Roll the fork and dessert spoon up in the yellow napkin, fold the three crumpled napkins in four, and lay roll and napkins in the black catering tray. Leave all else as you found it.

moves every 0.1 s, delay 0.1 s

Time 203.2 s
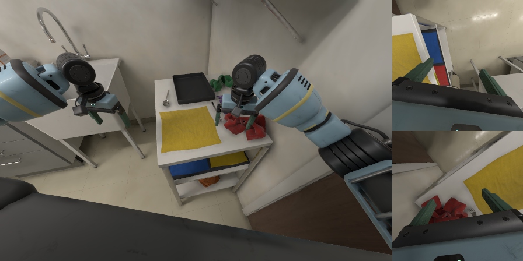C550 R535596337500600500401500514110e589564286 L419596338500600500401500514110e371551279 E508550

hold
B500501499
B500504496
B501508492
B502513489
B502517485
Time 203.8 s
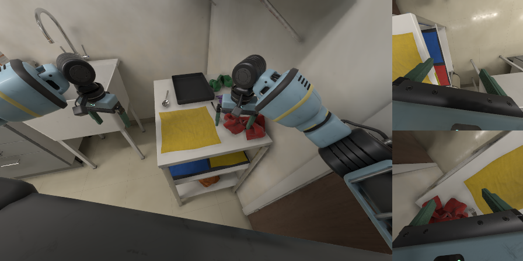C550 R535596337500600500401500514110e589564286 L419596338500600500401500514110e370551279 E508550

B503520481
B503524478
B504527475
B504530473
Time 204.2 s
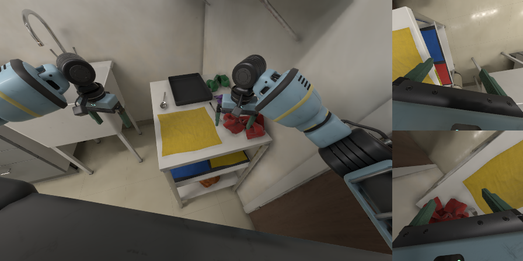C550 R535596337500600500401500514110e589564286 L419596338500600500401500514110e370551279 E508550

B504532471
B505534469
B505535467
B505536466
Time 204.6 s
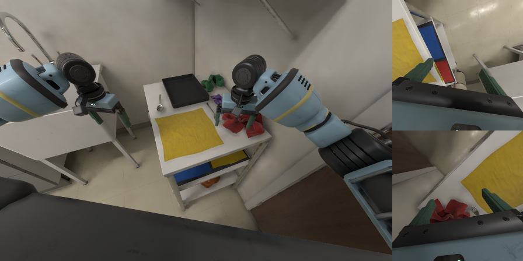C550 R535596337500600500401500514110e589564286 L419596338500600500401500514110e371551279 E508550

B506537465
B506538465
B505538465
B505537466
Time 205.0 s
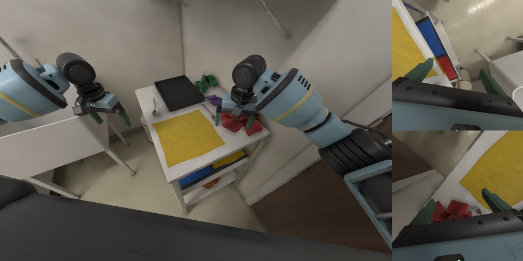C550 R535596337500600500401500514110e589564286 L419596338500600500401500514110e371551279 E508550

B505535467
B505533469
B505532470
B504529473
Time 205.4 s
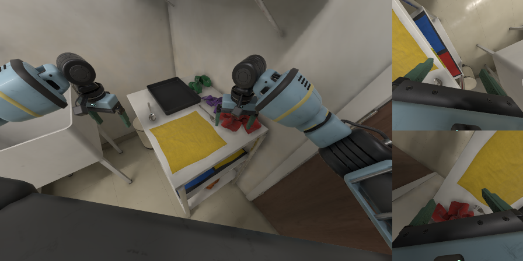C550 R535596337500600500401500514110e589564286 L419596338500600500401500514110e371551279 E508550

B504527476
B503523479
B502520481
B502516485
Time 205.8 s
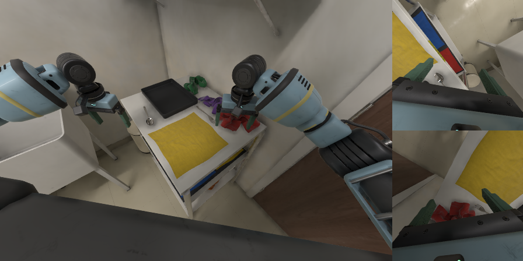C550 R535596337500600500401500514110e589564286 L419596338500600500401500514110e371551279 E508550

B502512489
B501508492
B500504496
hold
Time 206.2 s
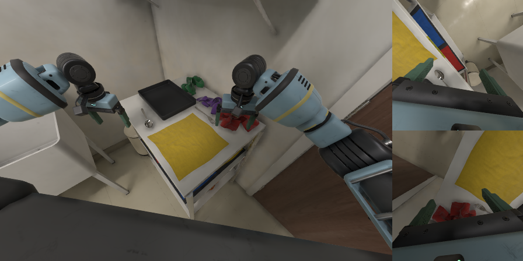C550 R535596337500600500401500514110e589564286 L419596338500600500401500514110e371551279 E508550

B500501499
B500502498
B501503497
B501504497
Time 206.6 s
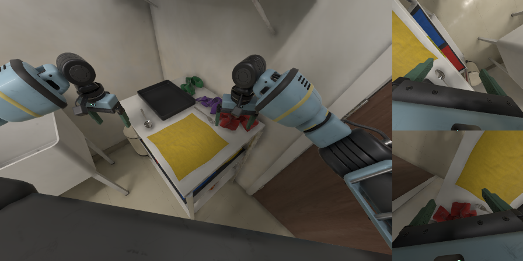C550 R535596337500600500401500514110e589564286 L419596338500600500401500514110e371551279 E508550

B501505496
B500506495
B500506494
B501507494
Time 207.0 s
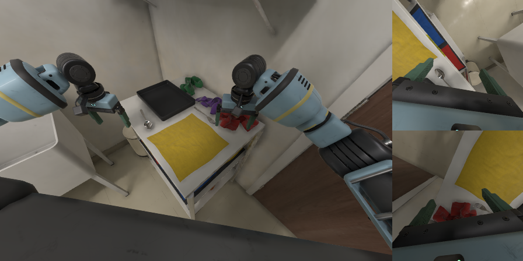C550 R535596337500600500401500514110e589564286 L419596338500600500401500514110e371551279 E508550

B501508493
B501508492
B501509492
B501509492
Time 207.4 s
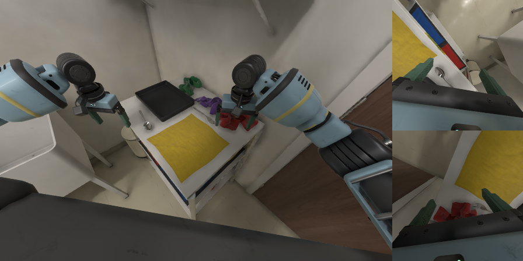C550 R535596337500600500401500514110e589564286 L419596338500600500401500514110e371551279 E508550

B501510491
B501510490
B502510490
B502510491
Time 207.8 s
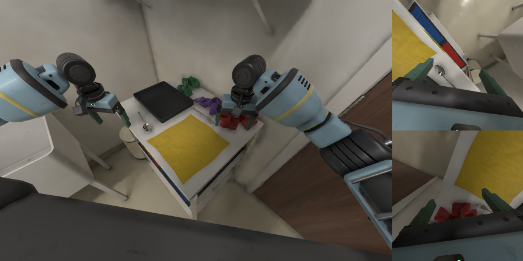C550 R535596337500600500401500514110e589564286 L419596338500600500401500514110e371551279 E508550

B501511491
B501511490
B501510490
B501510490
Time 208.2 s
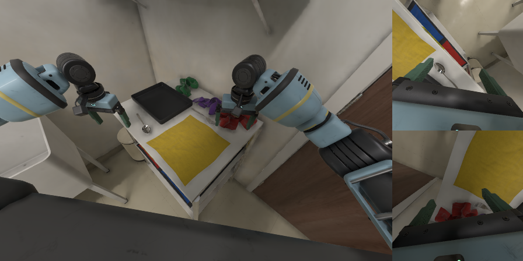C550 R535596337500600500401500514110e589564286 L419596338500600500401500514110e371551279 E508550

B501510491
B502510491
B502510491
B501509491
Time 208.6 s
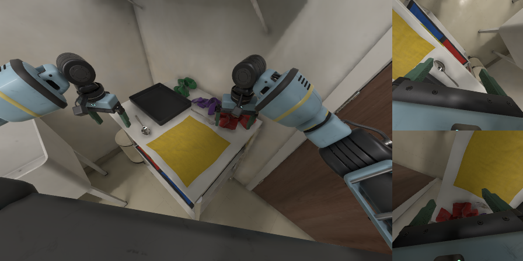C550 R535596337500600500401500514110e589564286 L419596338500600500401500514110e371551279 E508550

B501508492
B501508493
B501508494
B500507494
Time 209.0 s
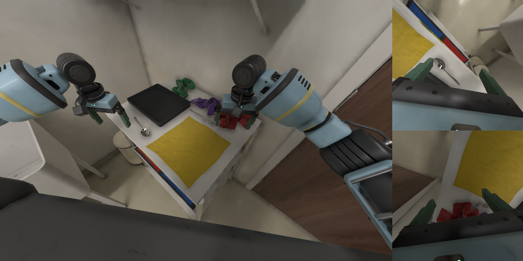C550 R535596337500600500401500514110e589564286 L419596338500600500401500514110e371551279 E508550

B500506494
B501505495
B501504496
hold
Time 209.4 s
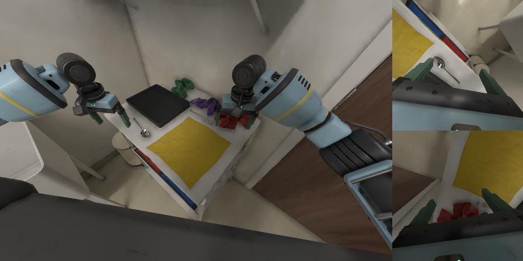C550 R535596337500600500401500514110e589564286 L419596338500600500401500514110e371551279 E508550

B500502498
hold
hold
hold
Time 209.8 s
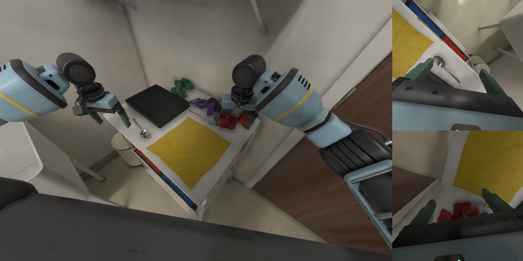C550 R535596337500600500401500514110e589564286 L419596338500600500401500514110e371551279 E508550

hold
hold
hold
hold
hold
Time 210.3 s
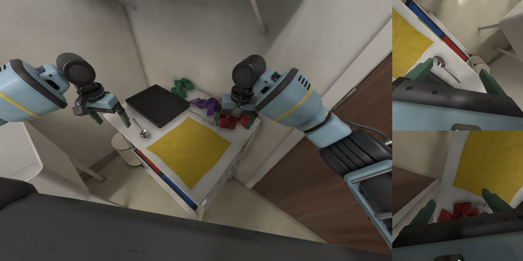C550 R535596337500600500401500514110e589564286 L419596338500600500401500514110e371551279 E508550

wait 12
B499504496
B496510489
B494517481
B492524474
B490529469
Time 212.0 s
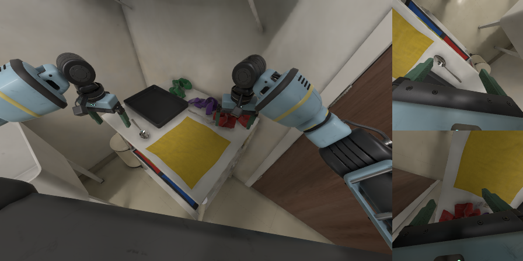C550 R535596337500600500401500514110e589564286 L419596338500600500401500514110e370551279 E508550

B489532465
B488533463
B488533463
B489532465
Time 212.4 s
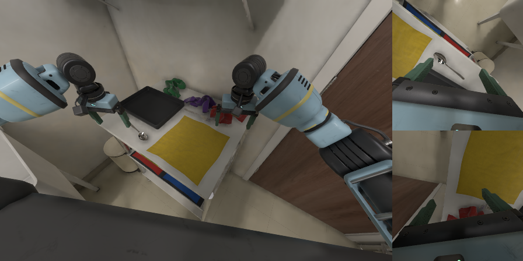C550 R535596337500600500401500514110e589564286 L419596338500600500401500514110e371551279 E508550

B491529468
B492524473
B494518480
B496511488
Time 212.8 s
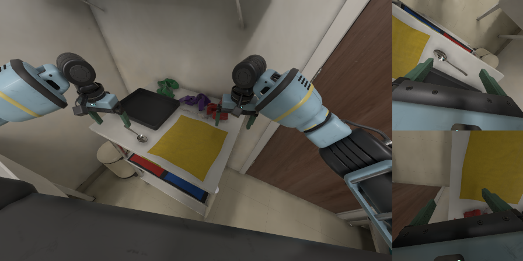C550 R535596337500600500401500514110e590564286 L419596338500600500401500514110e371551279 E508550

B498504495
B500502498
B501506496
B502511492
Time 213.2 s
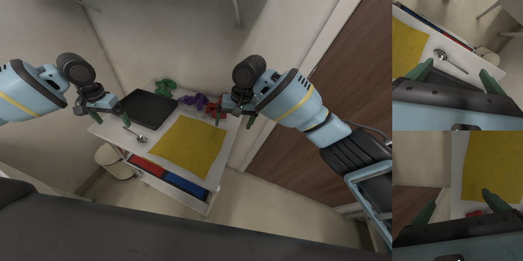C550 R535596337500600500401500514110e589564286 L419596338500600500401500514110e371551279 E508550

B503516489
B504521486
B504525483
B505528481
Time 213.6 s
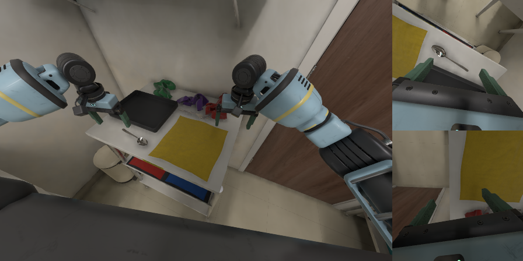C550 R535596337500600500401500514110e589564286 L419596338500600500401500514110e371551279 E508550

B506531480
B506533478
B507535476
B507536475
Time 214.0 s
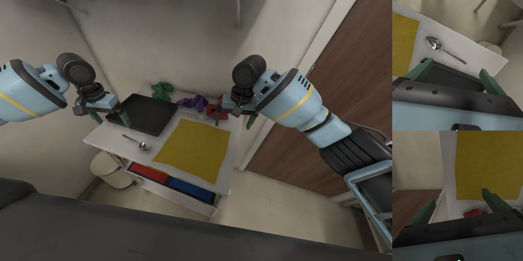C550 R535596337500600500401500514110e589564286 L419596338500600500401500514110e371551279 E508550

B507536475
B507536475
B507536475
B507535476
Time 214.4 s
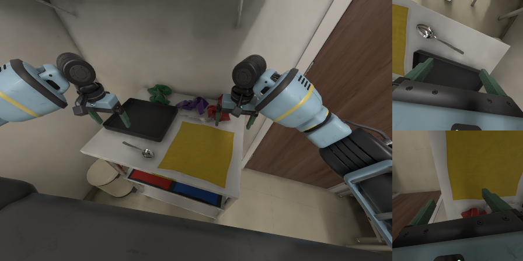C550 R535596337500600500401500514110e589564286 L419596338500600500401500514110e371551279 E508550

B506533478
B506531479
B505528481
B504524484
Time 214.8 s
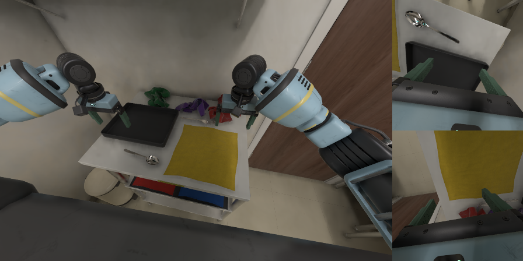C550 R535596337500600500401500514110e589564286 L419596338500600500401500514110e371551279 E508550

B504520486
B503516489
B502512492
B501507495
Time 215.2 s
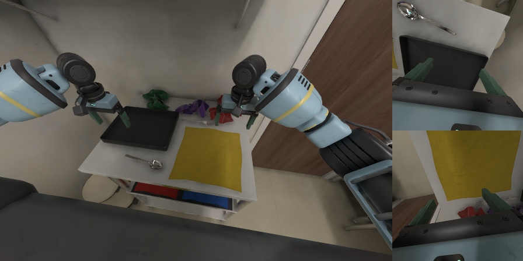C550 R535596337500600500401500514110e589564286 L419596338500600500401500514110e371551279 E508550

hold
hold
hold
hold
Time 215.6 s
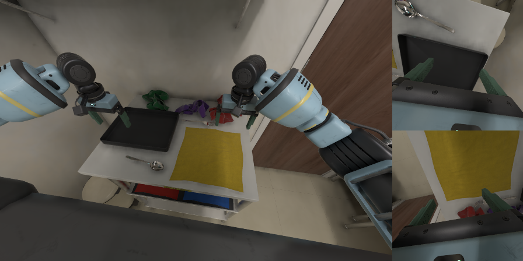C550 R535596337500600500401500514110e589564286 L419596338500600500401500514110e371551279 E508550

hold
R501500500500498500500 L501501499500502500500
R503501501500496500495e504494500 L503502498500505500495
R504502501500494500500e508489500 L505504496500507500500
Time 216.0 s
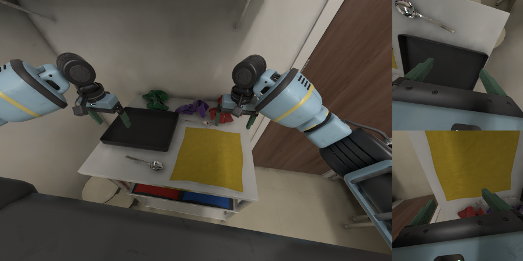C550 R535596337500600500401500513110e589564286 L419596338500600500401500516110e371551279 E508550

R505502501500491500495e509487500 L506505495500509500495
R507503502500489500500e509487499 L507506494500512500500
R507502502500488500495e509487499 L508506493500514500495
R508503502500488500500e507492499 L509507493500514500500
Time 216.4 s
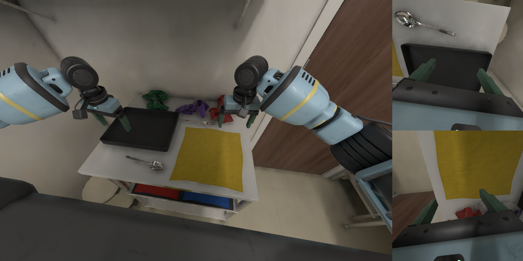C550 R537597338500600500400500500100e593559286 L421598336500600500404500529100e371552279 E508550

R508503502500488500495 L508507493500513500495
R508502503500488500500 L508506493500514500500
R507504502500487500495 L508508492500514500495
R507504502500487500500 L509507493500514500500
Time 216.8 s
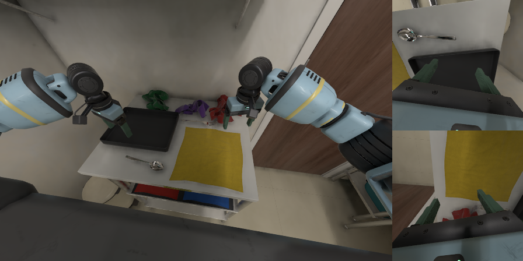C550 R541598339500600500402500481090e595557285 L425601333500600500413500549090e371553279 E508550

R508503502500488500495 L508506493500514500495
R508502502500488500500 L508507493500514500500
R507503502500487500495 L508507493500513500495
R507503502500488500500 L508507493500513500500
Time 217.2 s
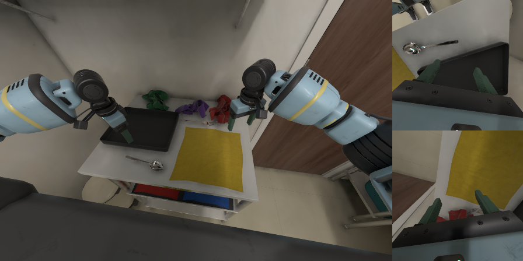C550 R544599340500600500407500463080e597557284 L429604330500600500425500566080e371554279 E508550

R508503502500488500495 L508507493500514500495
R508503502500487500500 L508507493500514500500
R507503502500487500495 L509506492500514500495
R507503502500488500500 L509507492500514500500
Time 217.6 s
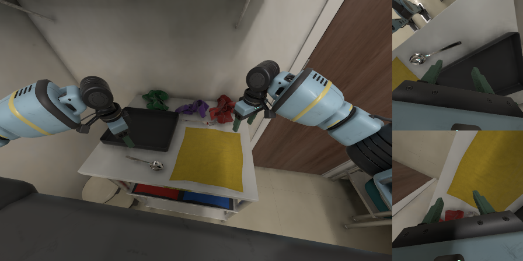C550 R547601341500600500416500445070e599557283 L432607326500600500441500581070e372556279 E508550

R508503502500488500495 L508507493499514500495
R508503503500488500500 L508507493499514500500
R508503503500488500495 L508507493500514500495
R507503502500487500500 L508507493500514500500
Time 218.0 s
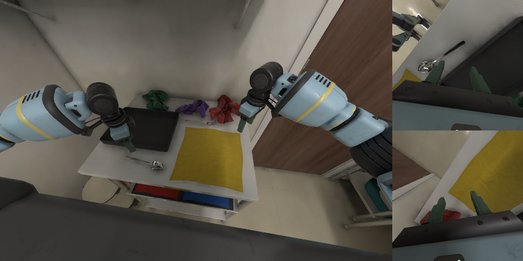C550 R551602342500600500428500431060e600557282 L436610323500600499459500591060e373557280 E508550

R507503502500487500495 L508506493500513500495e501499502
R507503502500488500500 L509506493500513500500
R508502502500488500495 L509507493500514500495
R508502502500487500500e504496498 L508507492500514500500
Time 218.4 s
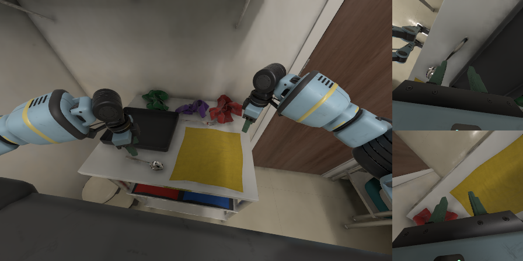C550 R554603343500600500443500418050e602557282 L440613320500600500479500598050e374558281 E508550

R507503502500488500495 L508507493500514500495
R507503502500488500500 L508507493500514500500
R508504502500487500495 L508507493500514500495
R508503503500487500500 L508506493500513500500
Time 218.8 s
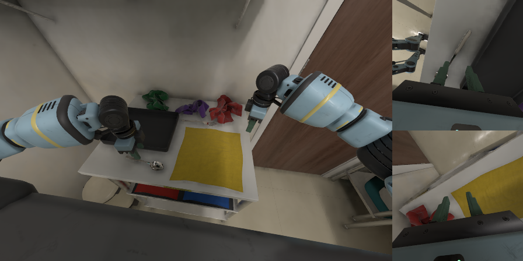C550 R557605344500600500459499409040e603557281 L443616317499600500501500600040e375559282 E508550

R507503502500488500497 L509507493500513500497
R506502502500489500500 L508506494500512500500
R506502502501491500500 L506505494500511500500
R505501501501493500500 L504504496500508500500
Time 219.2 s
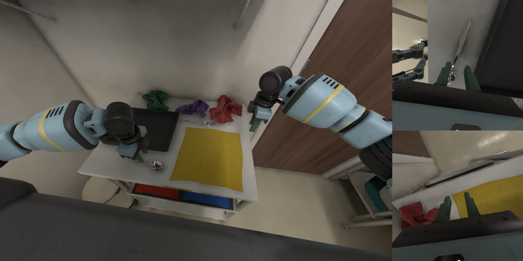C550 R560606345500600499477499403032e604557281 L447619314499600500520500598032e377561284 E508550

R503501500500495499500 L503503497500505500500
L502502498500503500500
R500500501500499500497 L501501499500501500497
R500500501500500500497 L500500500500500500497
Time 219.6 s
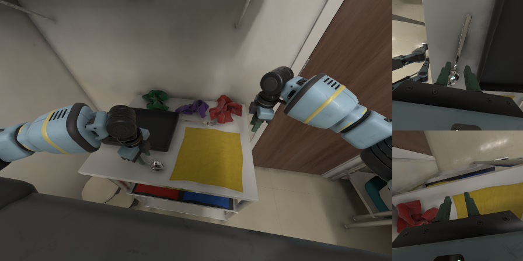C550 R562607345500600500485500401032e604557280 L448620312499600500529500596032e377562284 E508550

R500500500
hold
hold
hold
L500502500
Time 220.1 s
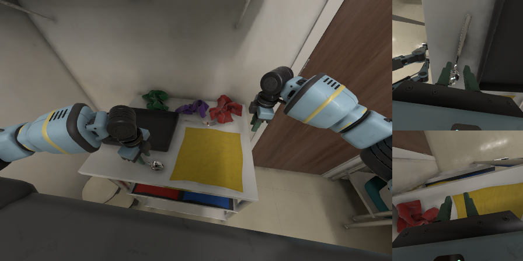C550 R562607345500600500485500401029e604557280 L448620312499600500529500596029e377562284 E508550

L500504500
L500506500
L500506500
L501505500
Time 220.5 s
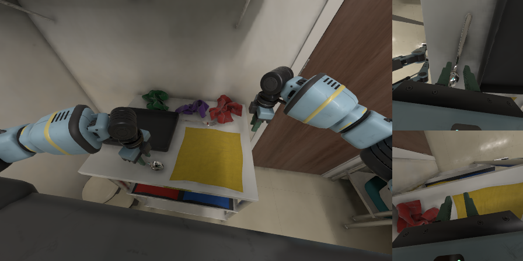C550 R562607345500600500485500401029e604557280 L448622312499600500529500596029e377563284 E508550

L501505500500500499500
L500505500
L500505499
L500505499
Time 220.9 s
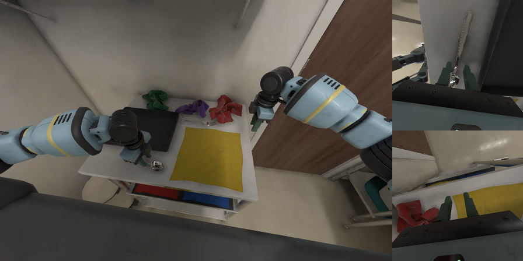C550 R562607345500600500485500401029e604557280 L448625312500600500529500596029e377564283 E508550

L501505500
L500505500
L500505500
L500505500
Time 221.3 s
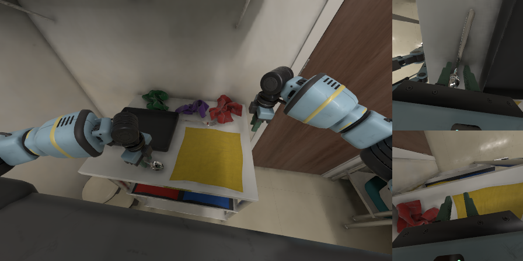C550 R562607345500600500485500401029e604557280 L449627312500600500529500596029e378565283 E508550

L501506499
L500506499
L500505500
L500505500
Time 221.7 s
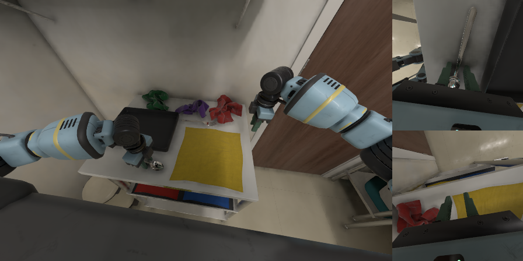C550 R562607345500600500485500401029e604557280 L449629312500600500529500596029e378566283 E508550

L500500500
hold
hold
hold
